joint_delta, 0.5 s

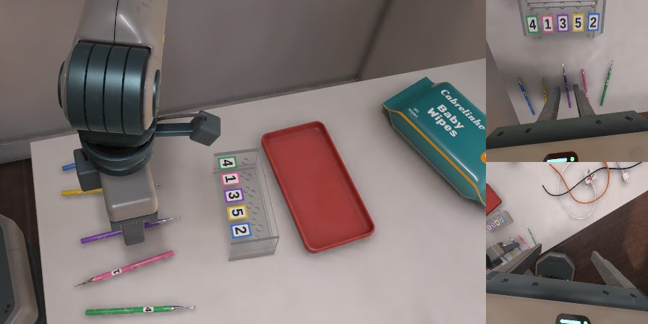R joints 110 19 -94 79 -72 96 -120, 662 -79 1070, 0 0 -100, 0 -100 0, 128. L joints 87 43 -94 110 88 -84 -71, 558 199 830, -4 -4 -100, 66 -76 0, 34. Torso joints 627. Camera 755 -4 1432, -15 49 -86, 91 40 7

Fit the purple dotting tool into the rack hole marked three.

L484499494497483512498500
